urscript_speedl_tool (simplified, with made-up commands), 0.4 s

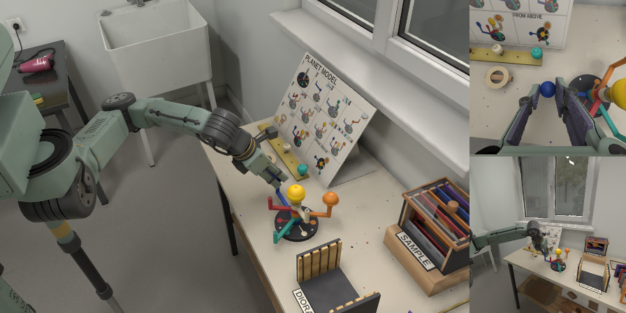R 24 714 715, 45 86 23, 43 1 -90, 27. Base. Camera 801, -8 66 74, 99 11 0

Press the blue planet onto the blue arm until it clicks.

speedl(in_tool([-0.006, -0.001, 0.011, 0.01, 0.02, 0.01]), a=5)
rq_move(173)
set_base([0.000, 0.000, 0.000])
